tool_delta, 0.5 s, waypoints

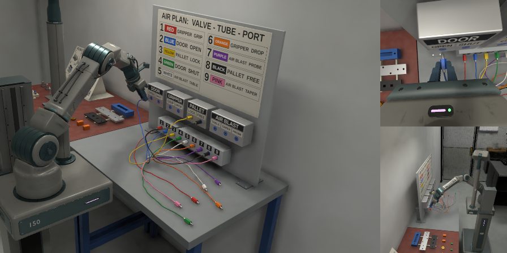R -182 611 1728, 37 87 34, 68 0 -73, 14. Base. Camera 1686, 3 40 92, 100 -8 0

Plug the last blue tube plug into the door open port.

R504499505500500500486 B500500500
